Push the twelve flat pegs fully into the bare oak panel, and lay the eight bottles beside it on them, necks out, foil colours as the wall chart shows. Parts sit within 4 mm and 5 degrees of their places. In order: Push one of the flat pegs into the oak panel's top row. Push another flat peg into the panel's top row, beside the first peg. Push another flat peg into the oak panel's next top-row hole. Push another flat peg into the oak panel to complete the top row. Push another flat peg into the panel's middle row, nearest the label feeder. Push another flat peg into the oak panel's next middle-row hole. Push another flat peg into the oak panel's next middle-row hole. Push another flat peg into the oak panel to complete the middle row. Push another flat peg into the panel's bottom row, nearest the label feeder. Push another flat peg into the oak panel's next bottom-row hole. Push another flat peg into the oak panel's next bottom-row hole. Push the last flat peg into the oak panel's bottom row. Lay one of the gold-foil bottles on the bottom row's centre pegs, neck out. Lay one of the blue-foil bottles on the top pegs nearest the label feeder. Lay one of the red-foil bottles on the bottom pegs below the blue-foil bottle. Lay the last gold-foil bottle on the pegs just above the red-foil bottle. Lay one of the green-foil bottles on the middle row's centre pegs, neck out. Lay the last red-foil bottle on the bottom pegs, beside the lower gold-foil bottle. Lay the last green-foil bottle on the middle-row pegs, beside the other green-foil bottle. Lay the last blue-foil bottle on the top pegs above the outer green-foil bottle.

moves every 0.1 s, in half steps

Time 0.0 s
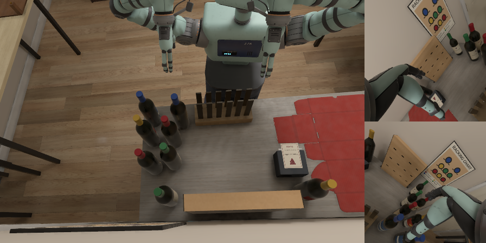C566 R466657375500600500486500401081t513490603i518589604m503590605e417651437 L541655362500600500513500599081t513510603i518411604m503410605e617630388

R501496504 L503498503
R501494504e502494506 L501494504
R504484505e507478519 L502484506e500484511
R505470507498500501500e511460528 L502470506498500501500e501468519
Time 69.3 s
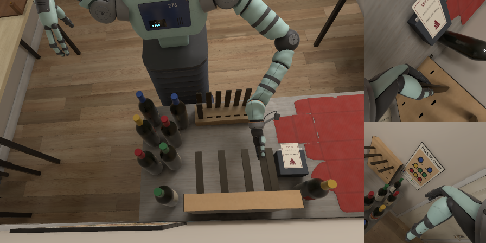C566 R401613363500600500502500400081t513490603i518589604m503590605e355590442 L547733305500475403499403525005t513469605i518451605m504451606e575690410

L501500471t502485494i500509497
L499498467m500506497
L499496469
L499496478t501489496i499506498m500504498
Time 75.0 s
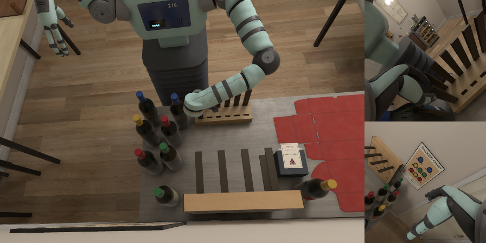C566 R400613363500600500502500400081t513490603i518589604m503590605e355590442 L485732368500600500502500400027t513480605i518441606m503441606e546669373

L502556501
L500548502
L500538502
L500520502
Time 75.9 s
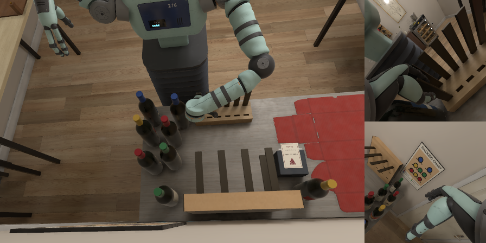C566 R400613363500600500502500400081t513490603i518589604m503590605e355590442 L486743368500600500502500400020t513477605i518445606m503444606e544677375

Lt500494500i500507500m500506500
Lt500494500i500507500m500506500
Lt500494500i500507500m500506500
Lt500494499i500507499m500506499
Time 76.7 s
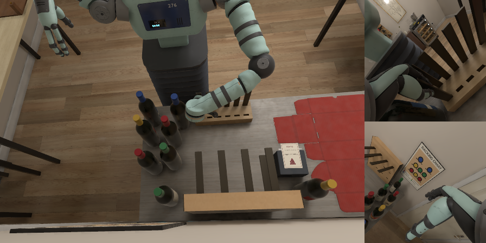C566 R400613363500600500502500400081t513490603i518589604m503590605e355590442 L486743368500600500502500400005t513470605i518454606m503453605e544677375

L500474502m500501499
L502452501m500502499
L509440494498500500500
L517440484492500500500
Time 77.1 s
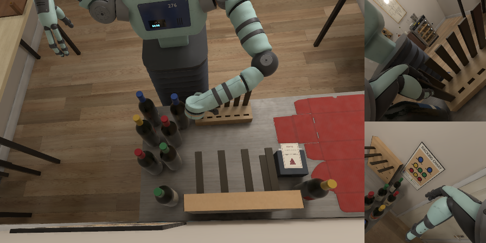C566 R400613363500600500502500400081t513490603i518589604m503590605e355590442 L486734367500600499502499400005t513470605i518453606m503452605e546671373

L525460474482500500500
L531482466471500499500
L530494469467500499500
L527498473465500500500
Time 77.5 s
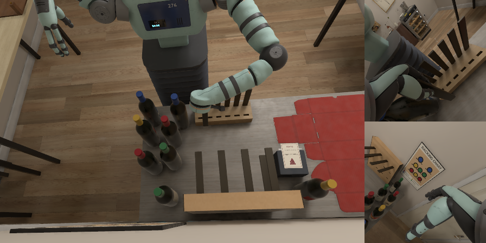C566 R400613363500600500502500400081t513490603i518589604m503590605e355590442 L492729359500598480502480402005t513470605i518453606m503452605e553667375

L525498474463500498500
L525498476465500498500e529510520
L525498476465500500500
L525500474465502500500
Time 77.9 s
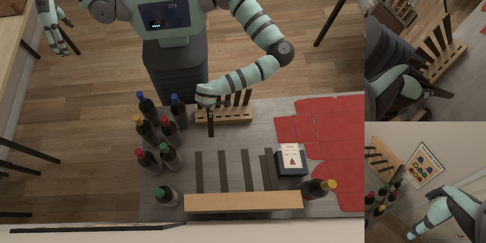C566 R400613363500600500502500400081t513490603i518589604m503590605e356591442 L498729352501589454502454411005t513470605i518453606m503452605e560668380

L525498474465502500500
L525498476465500500500
L525500476465500498500
L523502476465500498500
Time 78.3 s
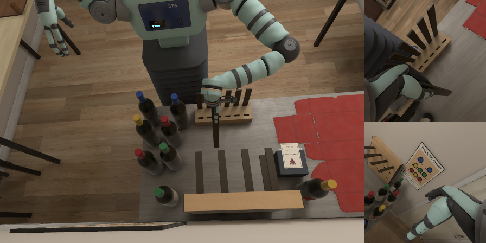C566 R400613363500600500502500400081t513490603i518589604m503590605e356591442 L503729345501573432501432427005t513470605i518454606m503452605e565671385

L523502474463500500500
L523502474463500500500
L523504476465500500500
L523504476465500500500
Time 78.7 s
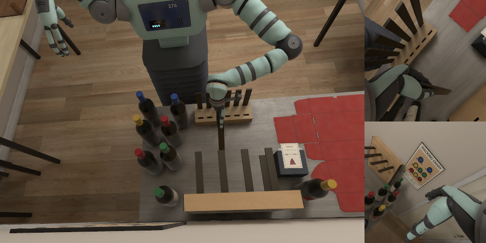C566 R400613363500600500502500400081t513490603i518589604m503590605e356591442 L508730338501553415501415447005t513470605i518454606m503452605e570675391

L523506476463500498500
L523506474463500498500
L525506474463502498500
L525508474463502500500
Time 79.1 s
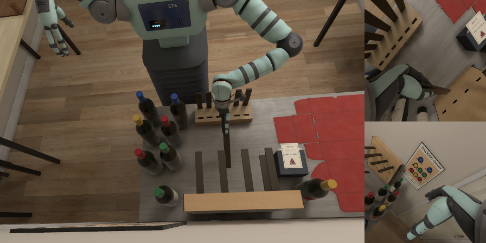C566 R400613363500600500502500400081t513490603i518589604m503590605e356591442 L514731331501527404499404473005t513470605i518454606m503452605e573680398

L525510474465500500500
L525510474465500498500
L522510472463500498500
L522510472463500500500
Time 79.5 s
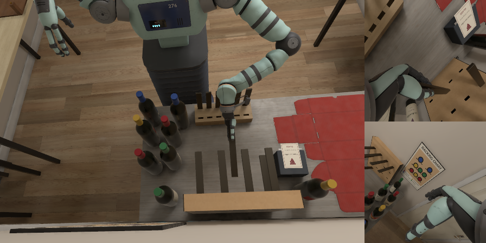C566 R400613363500600500502500400081t513490603i518589604m503590605e356591442 L519732324501501400499400499005t513470605i518454606m503452605e574686403

L526510469465500500500
L525510467467502499500
L523510466473502500500
L522508462484500500500
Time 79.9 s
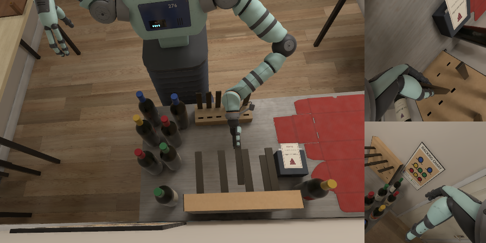C566 R401613363500600500502500400081t513490603i518589604m503590605e356591442 L524734316500477403499403523005t513470605i518454606m503452605e572691406

L513504466492500500500
L504500474
L500498484
L500496490
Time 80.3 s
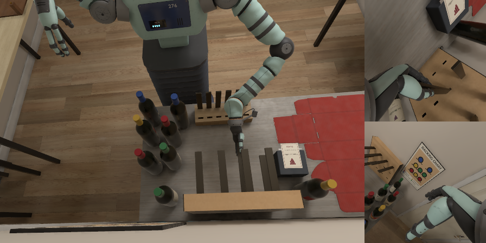C566 R400613363500600500502500400081t513490603i518589604m503590605e356591442 L526735310500473404499404527005t513470605i518454606m503452605e570692404

hold
hold
hold
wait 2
L499496502
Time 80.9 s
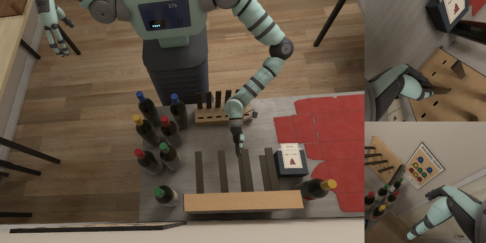C566 R400613363500600500502500400081t513490603i518589604m503590605e356591442 L526735309500474404499404526005t513470605i518454606m503452605e570692403

hold
L499496502
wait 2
L502498500499500506500
L505500497498500511500
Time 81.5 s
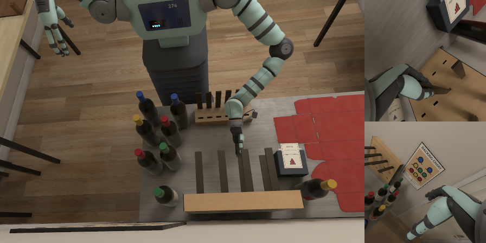C566 R400613363500600500502500400081t513490603i518589604m503590605e356591442 L526735309500474404501404526005t513470605i518454606m503452605e570692403

L505500497
L501498496499500502500
hold
hold
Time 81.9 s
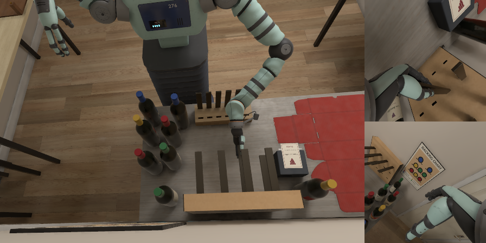C566 R400613363500600500502500400081t513490603i518589604m503590605e356591442 L527736308501473404504404527005t513470605i518454606m503452605e569693403

L500496502
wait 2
L500496498
L499498494
L500498490
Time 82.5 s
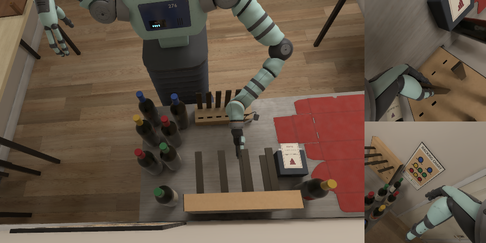C566 R401613363500600500502500400081t513490603i518589604m503590605e356591442 L527736307501473404504404527005t513470605i518454606m503452605e569693403

L499496488
L498496492
hold
hold
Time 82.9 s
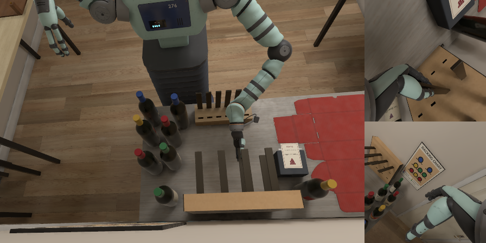C566 R400613363500600500502500400081t513490603i518589604m503590605e356591442 L527736305501473404504404527005t513470605i518454606m503452605e568693401

hold
L498490492504498501500t501488496i499508498
L496484481508496500500t502483494i499510496m501504499
L495488470t502482494i499511496
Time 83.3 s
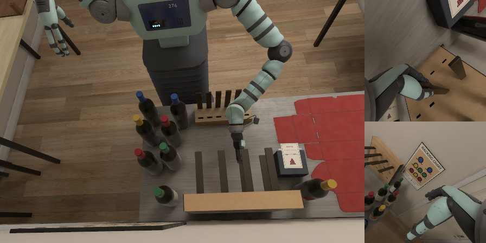C566 R401613363500600500502500400081t513490603i518589604m503590605e356591442 L526734302503477403504403523004t513470605i518454606m504453605e567691399

L498492466
L501494471
L501496477t502487496i499509497m500503499
L501496485t500496499i499503499m500501500
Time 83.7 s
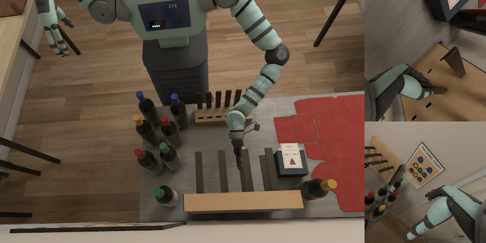C566 R400613363500600500502500400081t513490603i518589604m503590605e356591442 L526734295503477403504403523004t513470605i518454606m504452605e564690395

L501496494t500501500i500499500m500499500
Lt500501500
Lt500501500i500498500m500498500
Lt500502500i500498500m500497500
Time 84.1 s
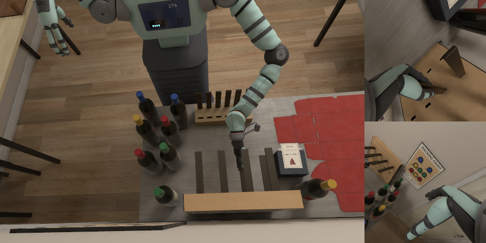C566 R400613363500600500502500400081t513490603i518589604m503590605e356591442 L527734294503477403503403523008t513472605i518451606m504450606e563690394

Lt500505499i500492499m500494499
L499496504t500509499i500488499m500490500
L499496533i500491499m500493500
L499496566t500504500i500496500
